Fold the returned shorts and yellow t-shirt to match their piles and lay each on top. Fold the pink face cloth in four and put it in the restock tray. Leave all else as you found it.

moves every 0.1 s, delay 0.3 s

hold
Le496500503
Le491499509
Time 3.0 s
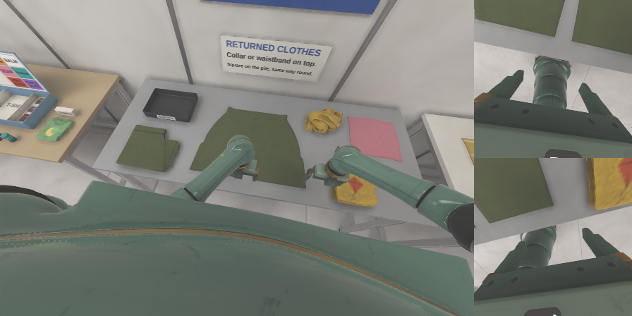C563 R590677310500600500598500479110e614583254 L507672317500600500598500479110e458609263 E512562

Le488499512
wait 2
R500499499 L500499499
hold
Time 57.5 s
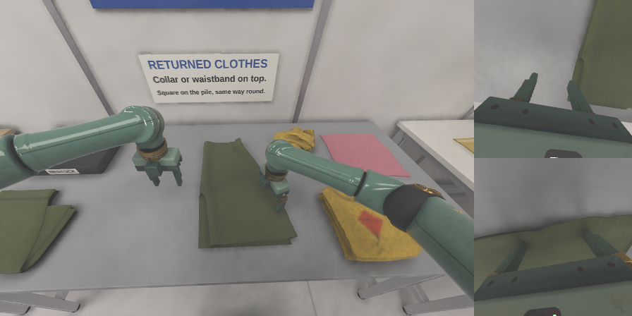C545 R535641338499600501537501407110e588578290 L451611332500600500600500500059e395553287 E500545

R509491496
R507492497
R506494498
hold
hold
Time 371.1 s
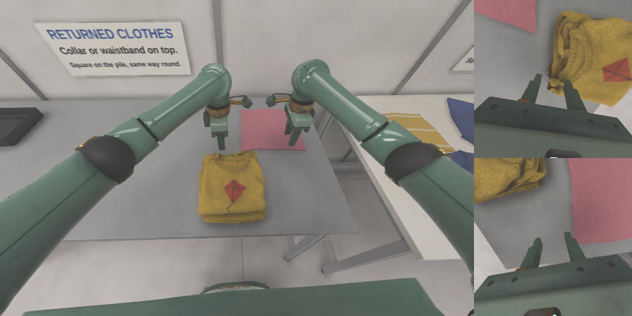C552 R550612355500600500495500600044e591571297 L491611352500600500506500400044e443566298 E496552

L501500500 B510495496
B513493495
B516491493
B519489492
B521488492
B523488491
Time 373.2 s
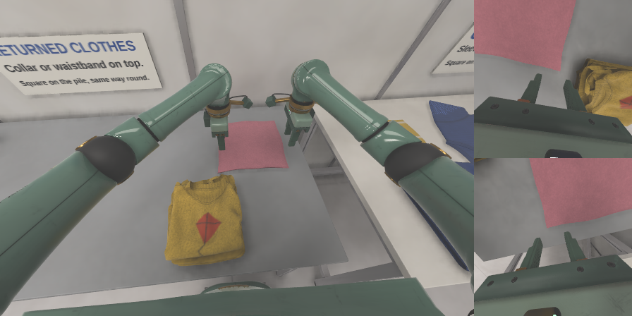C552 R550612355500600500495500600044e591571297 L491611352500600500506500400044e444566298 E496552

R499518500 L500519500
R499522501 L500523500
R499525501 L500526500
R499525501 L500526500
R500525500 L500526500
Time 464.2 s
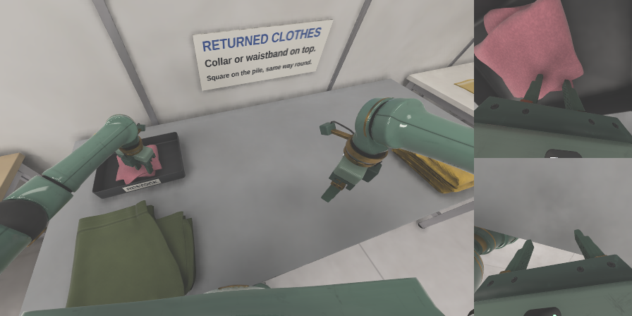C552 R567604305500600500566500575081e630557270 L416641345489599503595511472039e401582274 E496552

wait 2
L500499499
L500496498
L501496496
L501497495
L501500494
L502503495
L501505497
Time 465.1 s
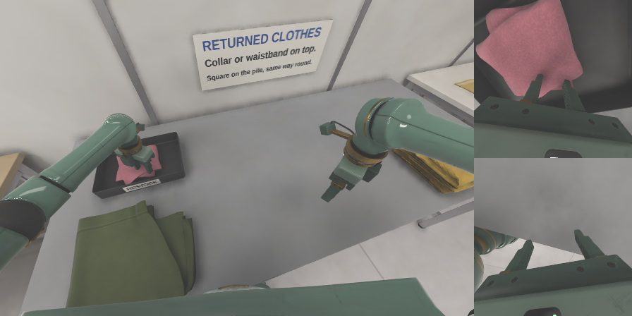C552 R567604305500600500566500575081e630557269 L416639344489599503595511472039e400582273 E496552

L500506499
hold
hold
hold
hold
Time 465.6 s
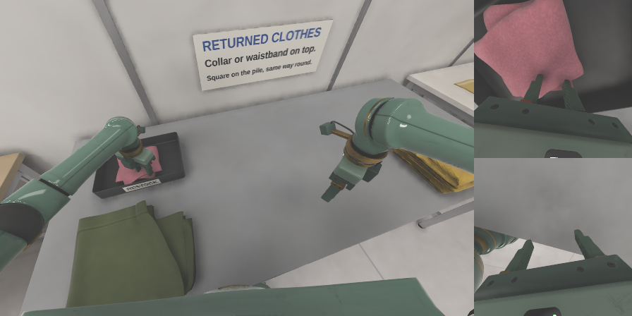C552 R567604305500600500566500575081e630557270 L416641343489599503595511472039e400583272 E496552

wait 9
L499503500499501499513
L496503500499501497500
L495502501499500497500
hold
hold
hold
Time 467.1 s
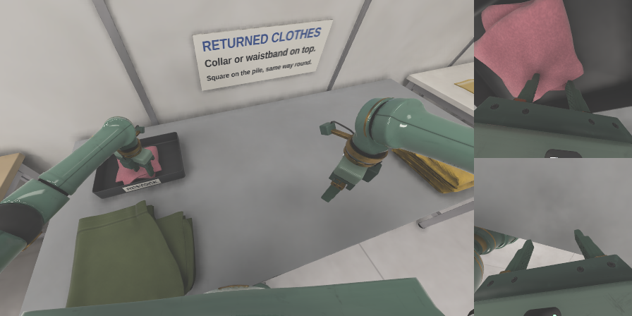C552 R567604305500600500566500575081e629557270 L415641343492600503595508471052e400583272 E496552

L499501499500500501500
L499501499499500503500
L498502499499499503500
L499502500
hold
hold
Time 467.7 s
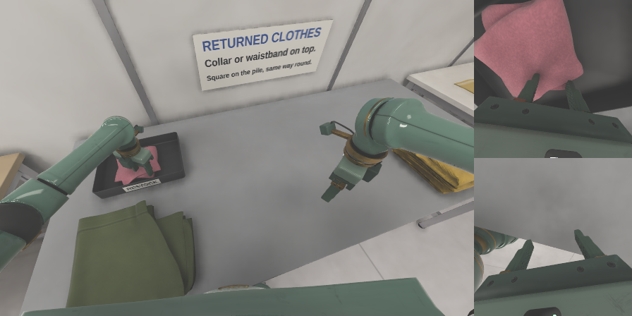C552 R567604305500600500566500575081e630557270 L415641343491600502595509472052e400582272 E496552

L498502499500500501514
L496502499500500500500
L493502498501500499500
hold
L497501499
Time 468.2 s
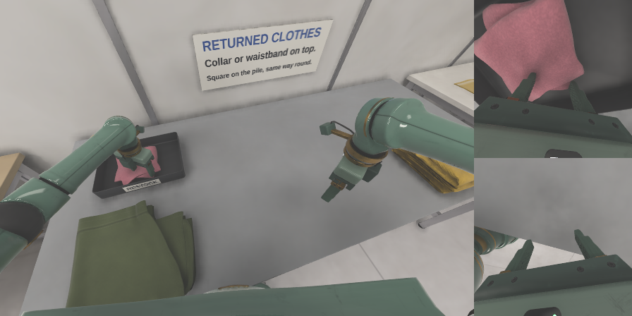C552 R567604305500600500566500575081e629557270 L415641343489599502595511472066e400582272 E496552

hold
hold
hold
L499496499
L500491499
L500487500500498500500
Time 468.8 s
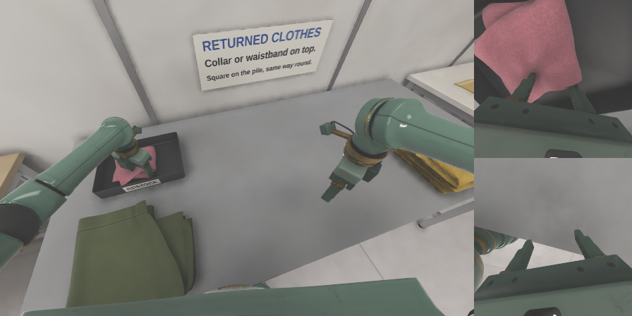C552 R567604305500600500566500575081e629557270 L413641343490599503596510472066e399582271 E496552

L500484500500496499500
L499484499500492498500
L497485497500489497500
L495487496500487496500
L494487495500487496500
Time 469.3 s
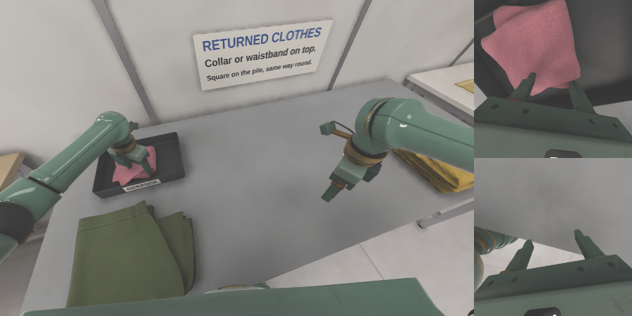C552 R567604305500600500566500575081e630557269 L413636343491600502597509476066e397581271 E496552

L493489493499487496500
L492491493499487496500
L492493493500489497500
L493495494500491498500
hold
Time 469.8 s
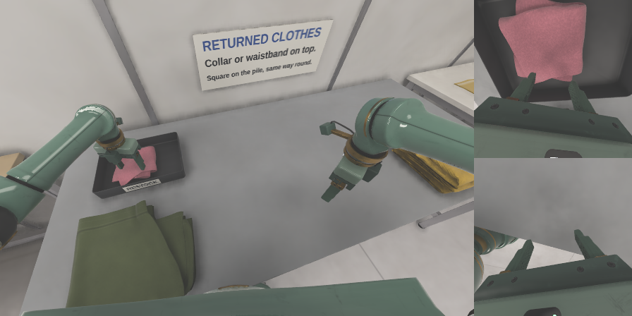C552 R567604305500600500566500575081e630557269 L410630340497600501600503499066e393578270 E496552

L499499499
hold
hold
L497501496500498500466
L494503493500496500500
L491506491500495500500
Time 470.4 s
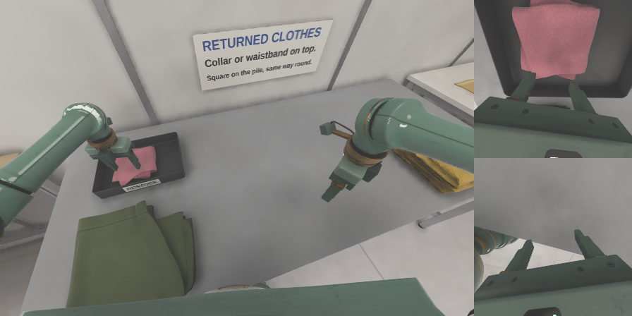C552 R567604305500600500566500575081e630557269 L408628338500600500600500509066e390576267 E496552

L490508490500494500500
L491509490500494500500
L493510492500494500500
L495511494500494500500
L496512496500495500500
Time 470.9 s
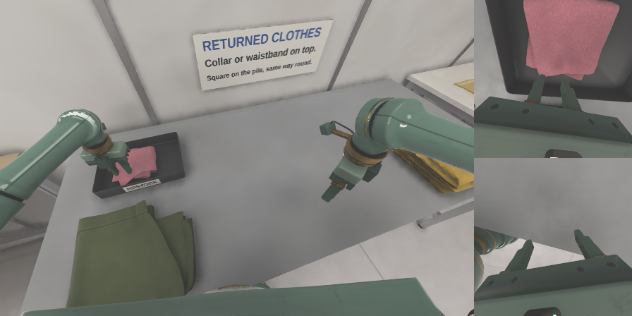C552 R567604305500600500566500575081e630557269 L404631335500600500598500517032e388577264 E496552

L497513497500497500500
L498514498500498500500
L500512499500498500500
L500510499
hold
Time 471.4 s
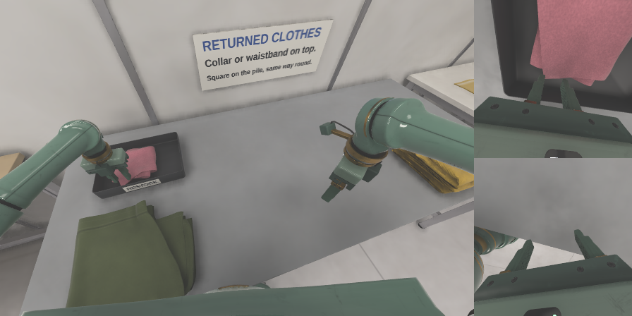C552 R567604305500600500566500575081e630557269 L402637332500600500597500526032e387579261 E496552

hold
hold
L500502499500500500496
L500504499
L500505499500500499500
L500504499
